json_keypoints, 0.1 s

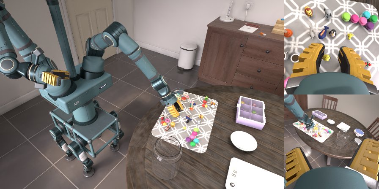R 400 -250 375, 77 59 -24, 64 -66 40, 87. L 707 172 51, 67 3 -74, 11 -99 5, 31. Camera 1011 -556 784, -48 62 -62, 79 61 0
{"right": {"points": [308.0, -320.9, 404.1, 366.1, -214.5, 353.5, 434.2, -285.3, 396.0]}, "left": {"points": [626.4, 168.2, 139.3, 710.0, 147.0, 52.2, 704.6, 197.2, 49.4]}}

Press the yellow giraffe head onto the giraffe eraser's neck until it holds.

{"right": {"points": [307.9, -320.7, 404.1, 366.0, -214.3, 353.5, 434.1, -285.1, 396.0]}, "left": {"points": [640.9, 158.6, 158.4, 716.7, 138.9, 63.5, 712.9, 193.5, 64.9]}}
